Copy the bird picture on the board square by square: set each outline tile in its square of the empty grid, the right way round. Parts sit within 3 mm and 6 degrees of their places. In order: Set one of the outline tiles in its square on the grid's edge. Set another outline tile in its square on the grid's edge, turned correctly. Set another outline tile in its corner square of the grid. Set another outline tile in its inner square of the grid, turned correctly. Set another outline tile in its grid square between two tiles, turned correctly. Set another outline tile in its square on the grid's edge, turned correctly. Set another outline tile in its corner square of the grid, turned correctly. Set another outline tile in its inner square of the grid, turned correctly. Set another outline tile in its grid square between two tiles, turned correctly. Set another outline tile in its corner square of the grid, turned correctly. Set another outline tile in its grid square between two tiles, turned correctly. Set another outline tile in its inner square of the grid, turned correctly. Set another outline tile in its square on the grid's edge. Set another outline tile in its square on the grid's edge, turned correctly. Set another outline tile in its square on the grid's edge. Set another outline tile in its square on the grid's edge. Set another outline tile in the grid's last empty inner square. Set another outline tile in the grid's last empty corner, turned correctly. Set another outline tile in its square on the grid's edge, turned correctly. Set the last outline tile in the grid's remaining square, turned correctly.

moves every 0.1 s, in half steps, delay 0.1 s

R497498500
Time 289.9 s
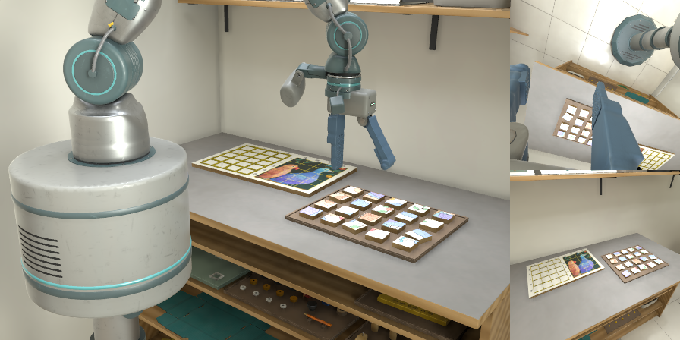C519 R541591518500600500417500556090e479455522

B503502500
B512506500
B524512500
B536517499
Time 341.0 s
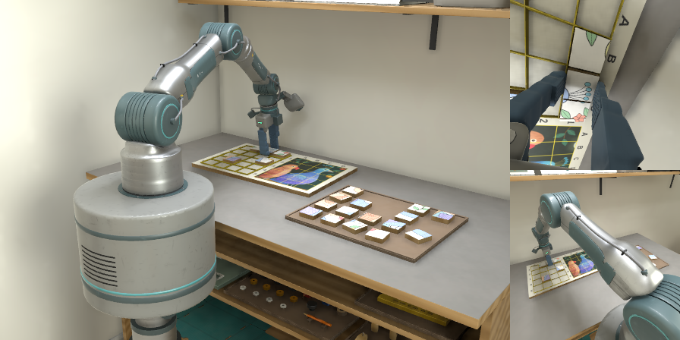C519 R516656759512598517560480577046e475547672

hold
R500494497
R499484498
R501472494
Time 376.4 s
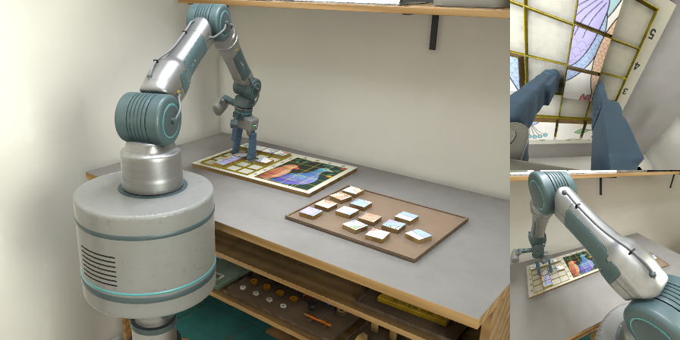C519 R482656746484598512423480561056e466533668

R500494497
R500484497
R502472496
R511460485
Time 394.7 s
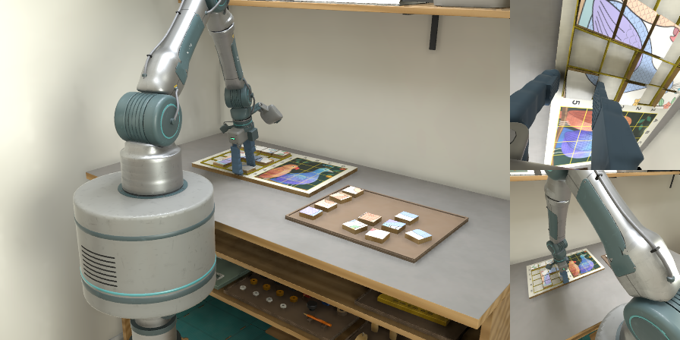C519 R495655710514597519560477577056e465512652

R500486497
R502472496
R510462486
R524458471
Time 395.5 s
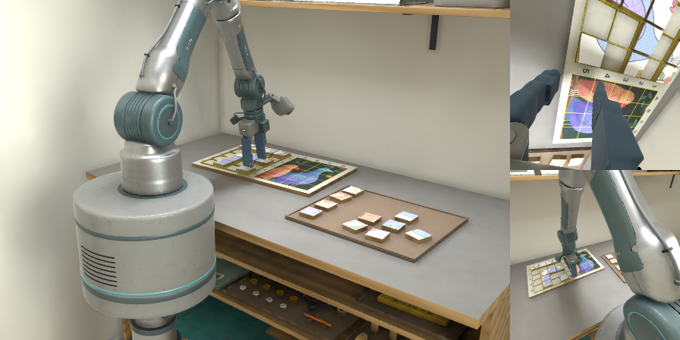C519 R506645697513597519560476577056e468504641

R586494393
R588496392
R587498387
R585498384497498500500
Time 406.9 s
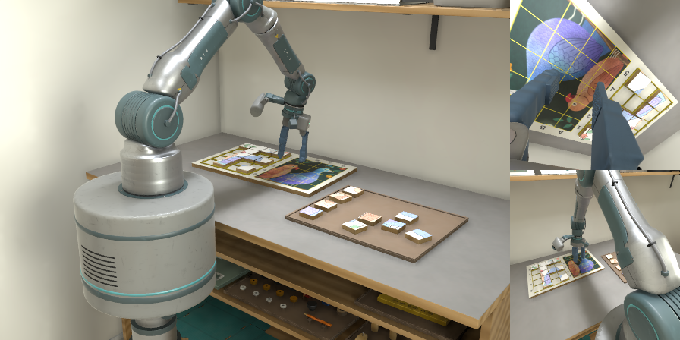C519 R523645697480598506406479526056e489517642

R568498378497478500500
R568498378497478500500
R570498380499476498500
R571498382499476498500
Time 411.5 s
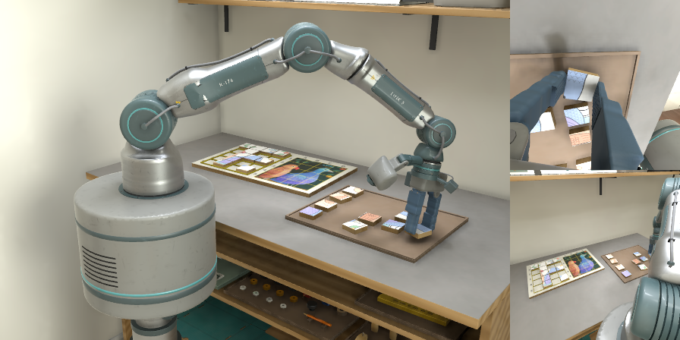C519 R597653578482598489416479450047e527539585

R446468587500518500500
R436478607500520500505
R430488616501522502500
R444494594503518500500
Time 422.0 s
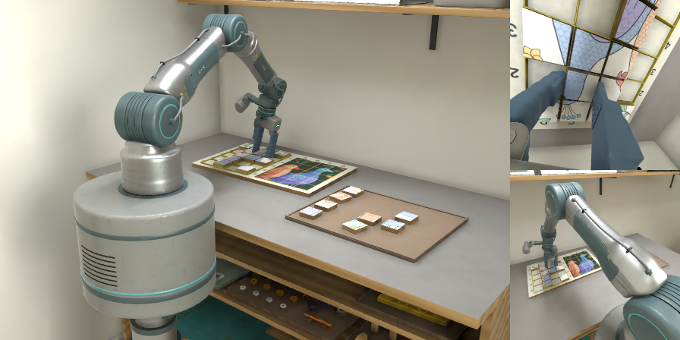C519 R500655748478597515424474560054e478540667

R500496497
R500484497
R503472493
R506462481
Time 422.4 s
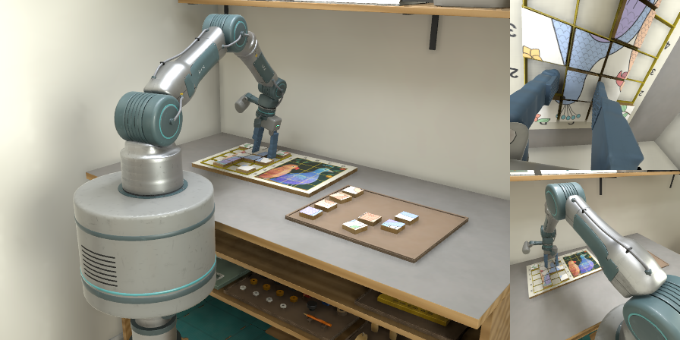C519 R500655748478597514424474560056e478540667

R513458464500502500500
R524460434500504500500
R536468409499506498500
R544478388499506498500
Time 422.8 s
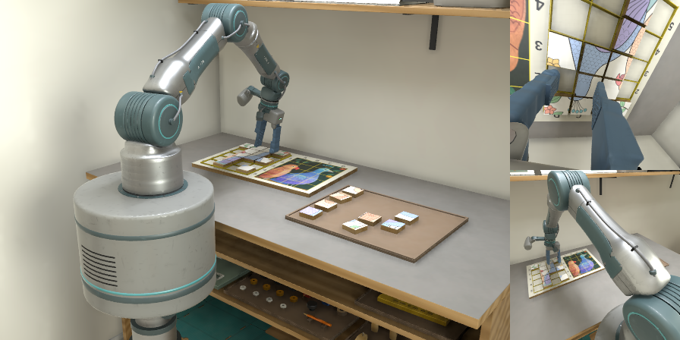C519 R503647740479597515425474561056e478531661

R547486379499506498500
R549494375497506500500
R549498375497506500500
R549498375497506500500
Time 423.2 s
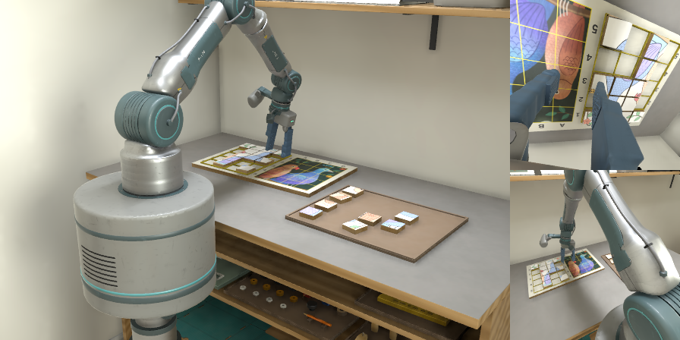C519 R513644716481597516428475564056e483518648

R549498375497506500500
R549498375499506498500
R549498375498506497500
R549498375496506498500
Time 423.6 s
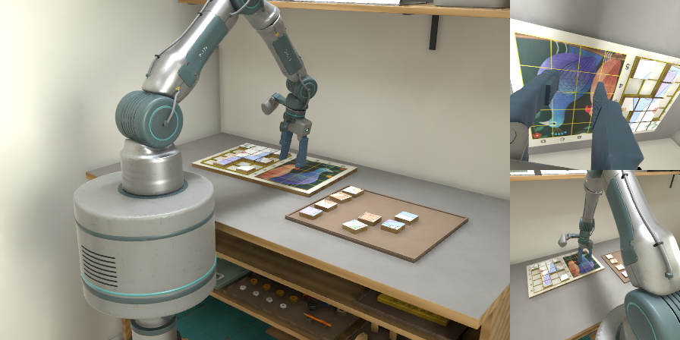C519 R524644690482597517431475568056e489511634

R549500375496506498500
R549500375497506500500
R549498375497506500500
R549498375496506498500
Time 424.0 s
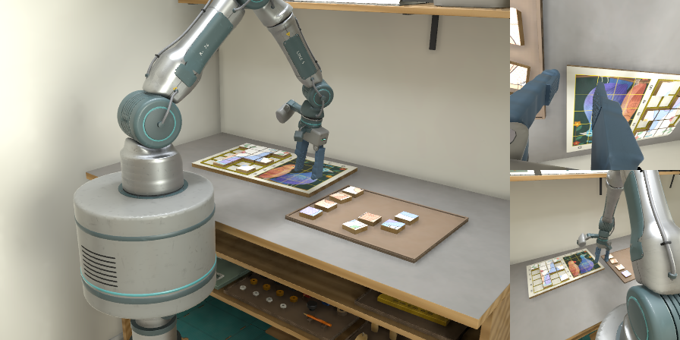C519 R535644663483597517434476571056e494507621

R547500376498506497500
R549504375498506497500
R548510373496506498500
R549516375497506500500
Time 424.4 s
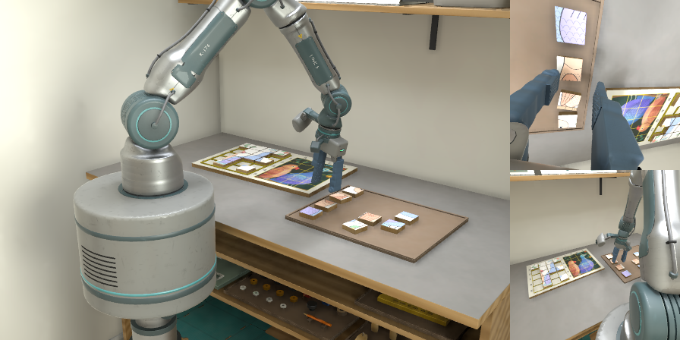C519 R545644637485597517437477574056e500507606

R548522378497506500500
R546526384496506498500
R538524397496506498500
R529518423
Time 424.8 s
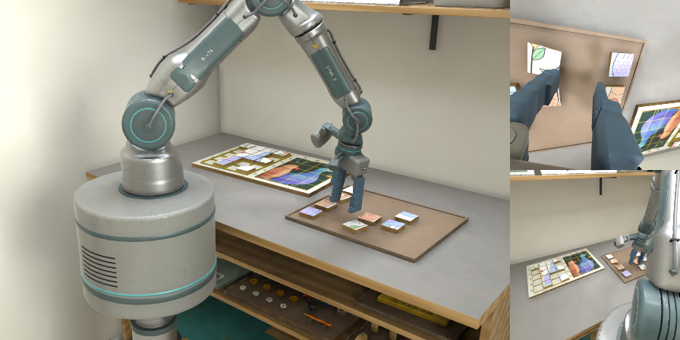C519 R556649611486598517440478577056e507511593

R519512450
R508506477
hold
hold
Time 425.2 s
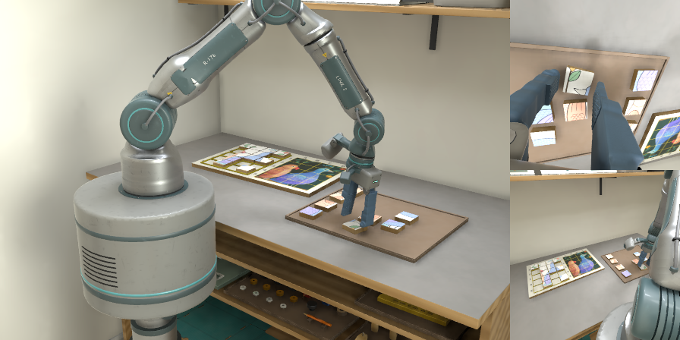C519 R560652600487598517441479578056e511514587

hold
R499498498
hold
R497498500
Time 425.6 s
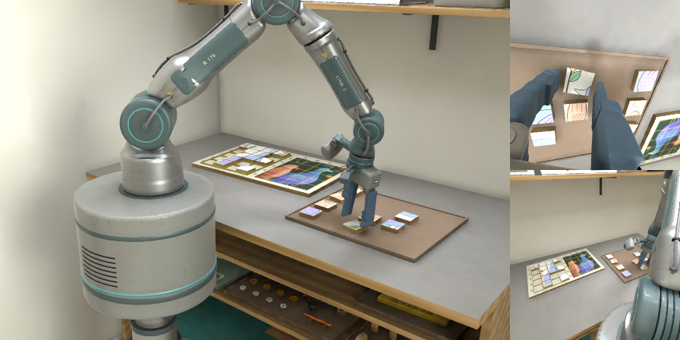C519 R561652599487598516441479578056e511514587

hold
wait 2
R497508502
R498518504
R498520504
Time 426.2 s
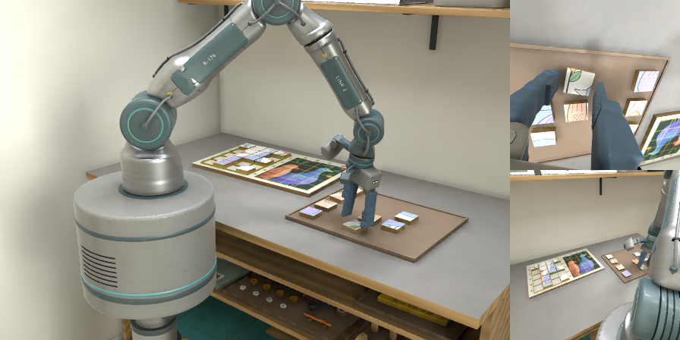C519 R560653600487598516441479578056e511514587

R500514500
R500510497
R499506496500500500486
hold
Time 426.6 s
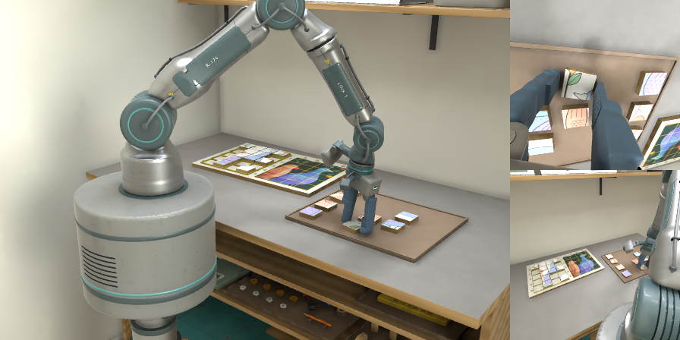C519 R561657600487598516441479578056e513517587

hold
R497496500500500500493
hold
R499486498
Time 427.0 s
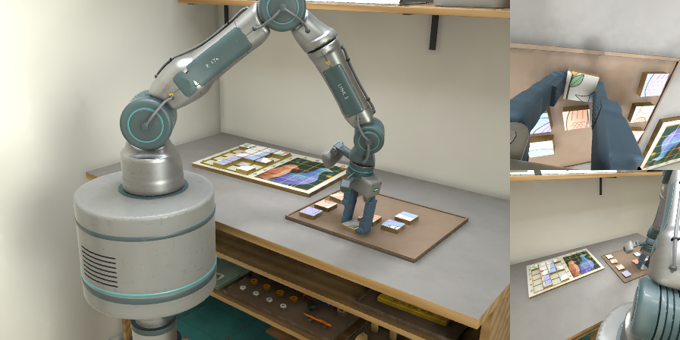C519 R561658600487598516441479578046e514517587

R497472502
R492460516
R484458536500498500500
R474462567500496500500
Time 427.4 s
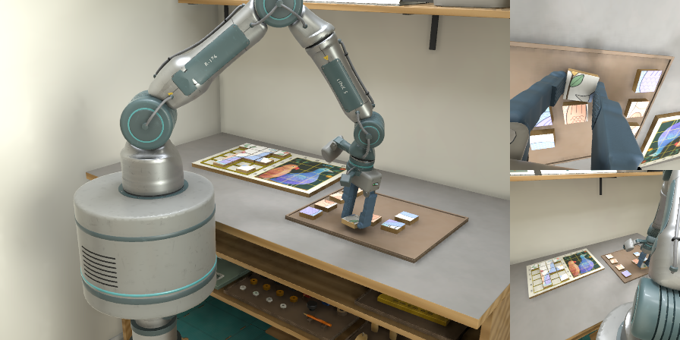C519 R560653601487598516441479578046e511514588

R465470593500494500500
R459478612500494500500
R454486623503494500500
R452492627503494500500
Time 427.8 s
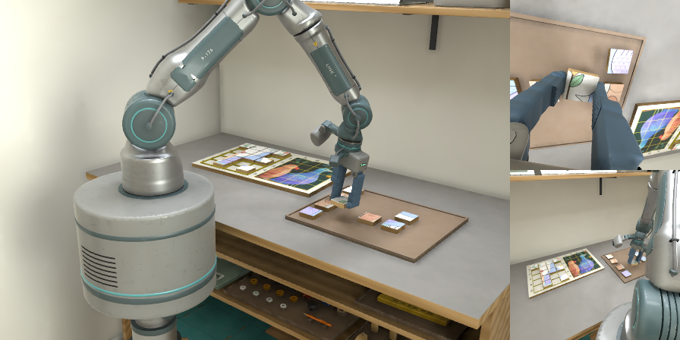C519 R554647619486598515438480576046e505509598

R453494628503494500500
R452496629503492500500
R451498628503492500500
R453498628502494499500
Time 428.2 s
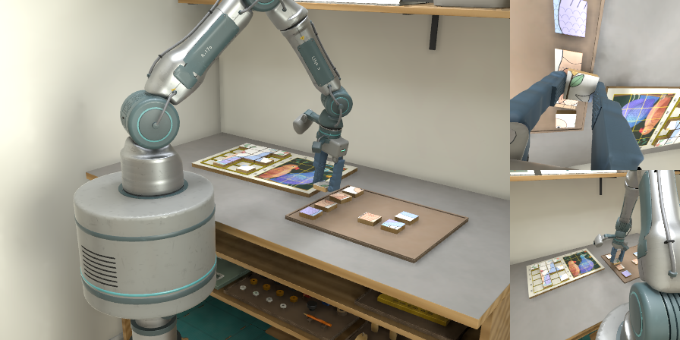C519 R544646647485598514435480573046e499509613

R453498628502494499500
R452498629503494500500
R453498628503494500500
R453496628503492500500
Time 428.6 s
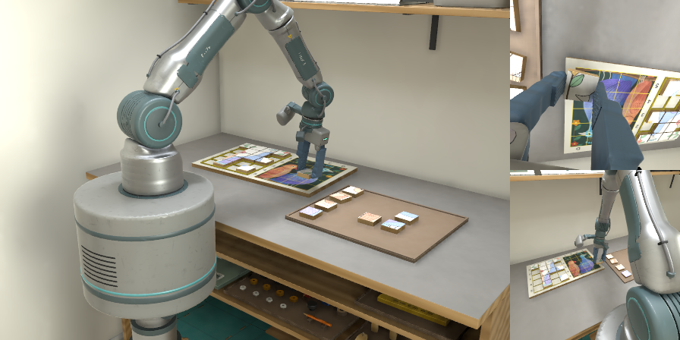C519 R534646674485598513431480570046e494511628

R453498628503492500500
R453500628503494500500
R453504628503494500500
R453508628503494500500
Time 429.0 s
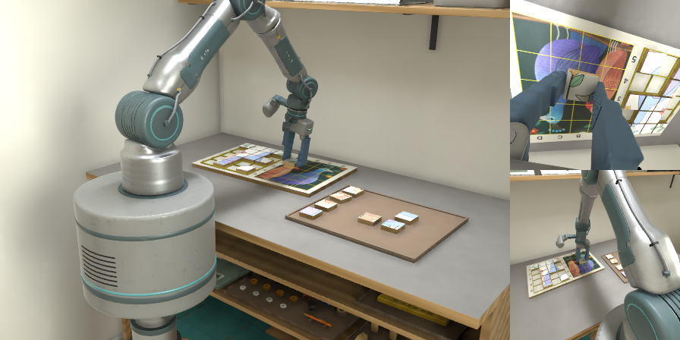C519 R524646701484598512427480566046e488517642

R455512627503494500500
R458512618503494500500
R463512604503494500500
R473510576502496499500
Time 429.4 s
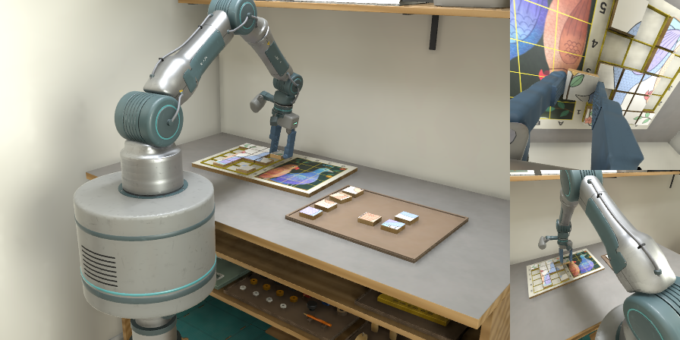C519 R514649728483598511424480562046e483528657

R483506549502498499500
R493500522
R499498506
hold
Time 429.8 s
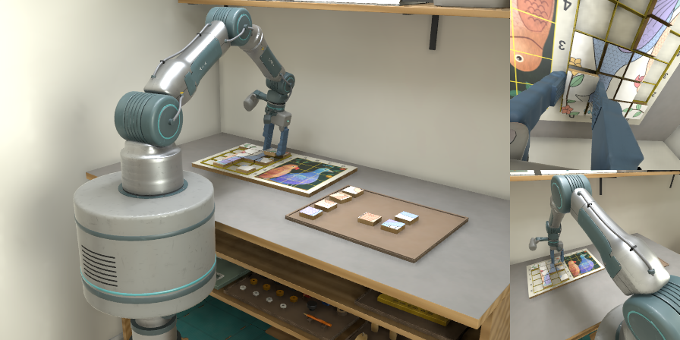C519 R510651740484598511423480561046e481535663

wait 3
R500498497
hold
hold
R500496497
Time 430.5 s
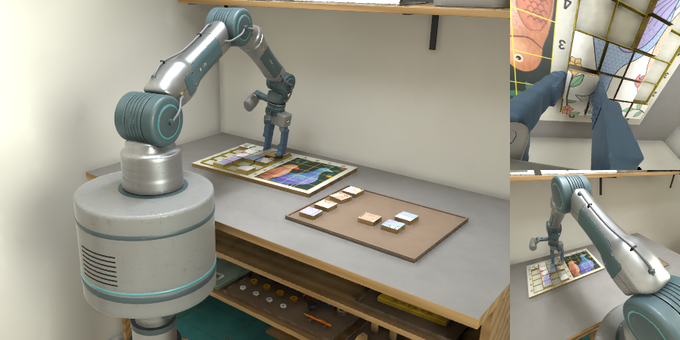C519 R510651740483598512423480561046e481536663

hold
R500498497
R499506498502500503500
R499514498503500508500
R499514498503500508500
R499510498505500507500
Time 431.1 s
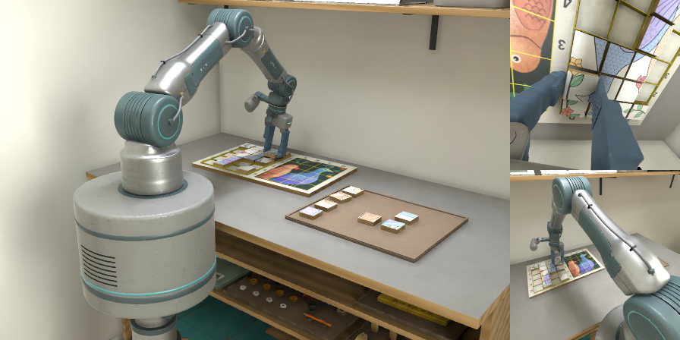C519 R510653740481597513424477560046e482537663

R499508498
R500506497503500500510
R500502497
hold
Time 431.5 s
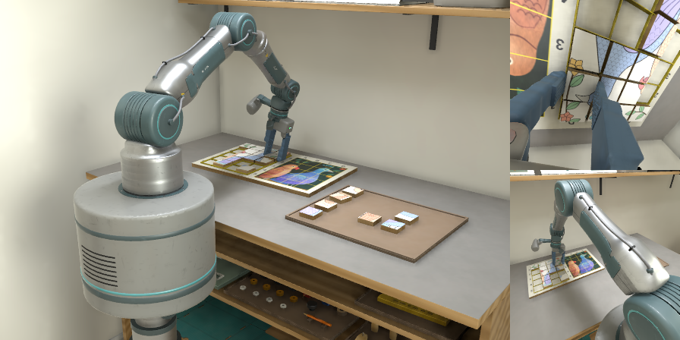C519 R510655740478596515424473560046e484539663

hold
R500496497
R500484497
R501472494
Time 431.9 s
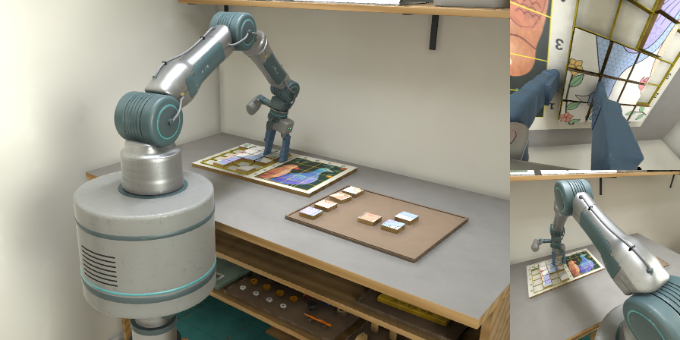C519 R510655740478596515424473560056e484539663

R508462484
R520458469
R538460446499502498500
R553468426
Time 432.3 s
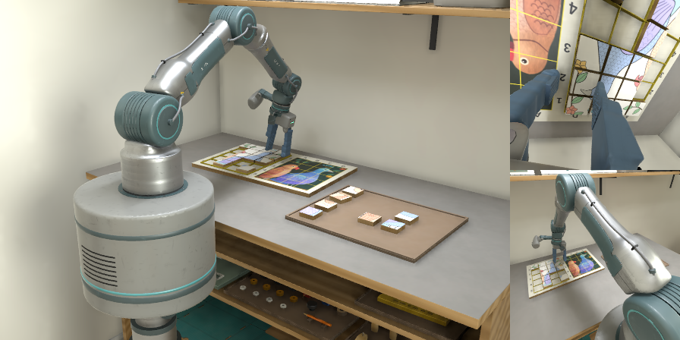C519 R512649737478596515424473560056e484533660

R564480411499504498500
R570488402
R572492398497502500500
R574496397496504498500
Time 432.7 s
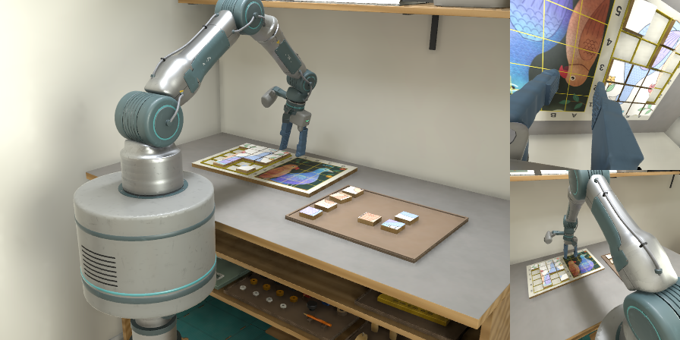C519 R526644719480597516425474561056e490526650

R572498398
R572500398498504497500
R572502398
R571508399498504497500
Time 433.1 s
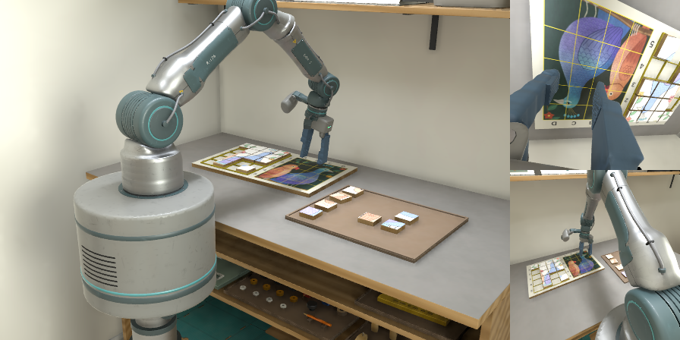C519 R542644698481597515427476564056e498522639

R571516399
R570522402496502498500
R566526407498504497500
R557524418
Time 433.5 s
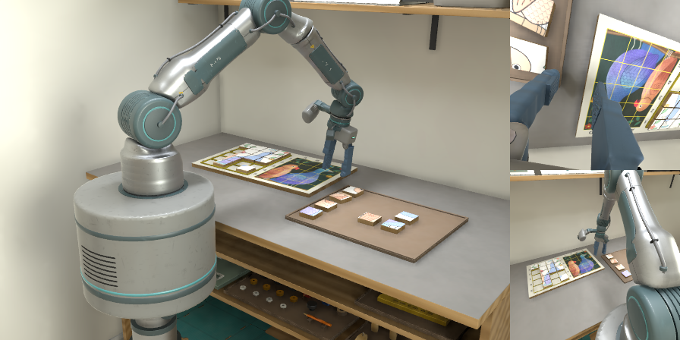C519 R558648676483597515428477565056e507524628

R541518440
R527510462
R509504481
R501500494
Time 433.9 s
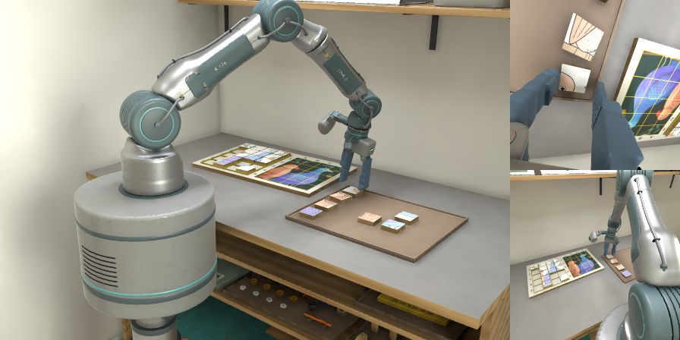C519 R568652663483597515428478566056e513528622

hold
R498496501499502498500
R497496500
hold
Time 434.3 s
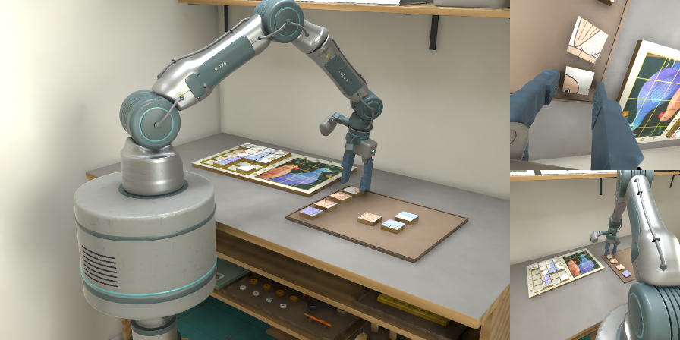C519 R568653662484598514429479567056e513528621

R497500500
R497506500
R497514500
R499518498
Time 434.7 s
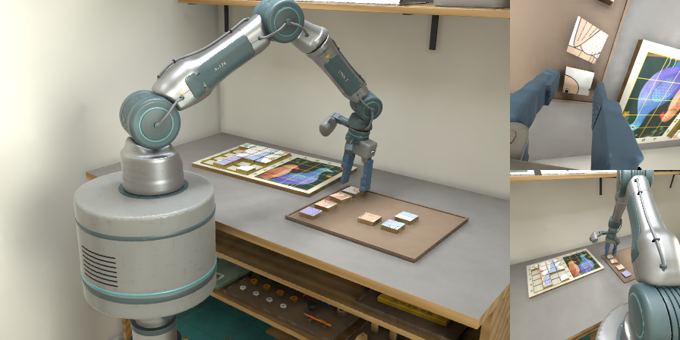C519 R568653662484598514429479567056e513528622

R499516498
R499510498
R500504497500498500486
R500500497
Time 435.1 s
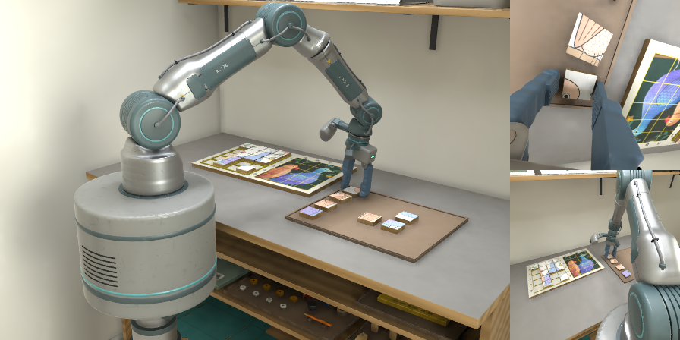C519 R569657662484598514429479567056e515530622

hold
hold
R497498500499502498493
hold
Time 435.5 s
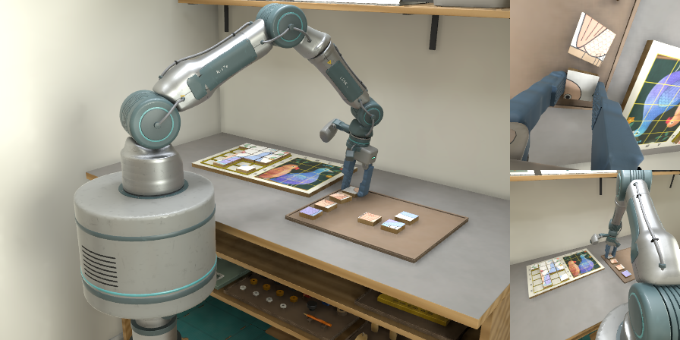C519 R569658662484598514428479566046e515531622

R497494500500500500500
R497484500
R496472501
R485462513500506500500
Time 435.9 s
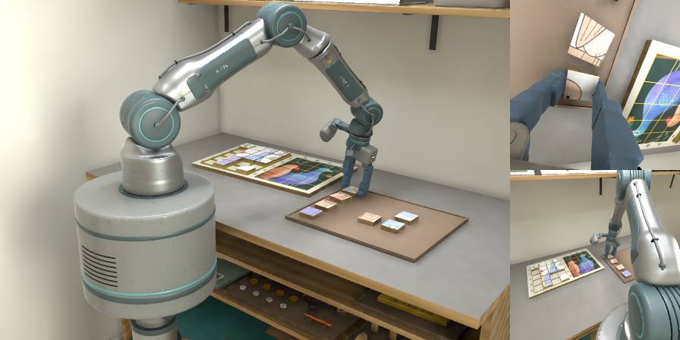C519 R569657662484598514429479567046e515530622

R473458531500512500500
R454460557500522500500
R438468578500530500500
R426478596500536500500
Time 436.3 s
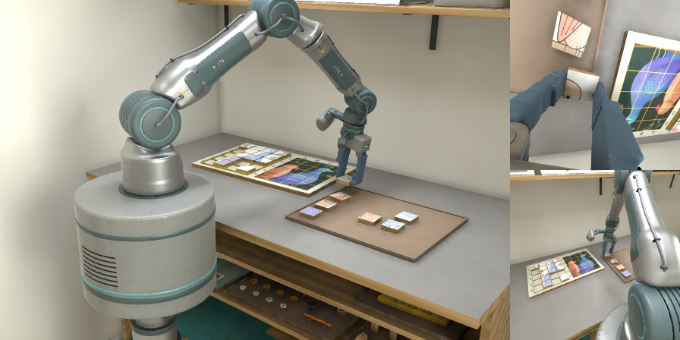C519 R564649668486598515435479573046e509524624

R420486605502540499500
R417492608502542499500
R416494606502542499500
R416498606501542502500
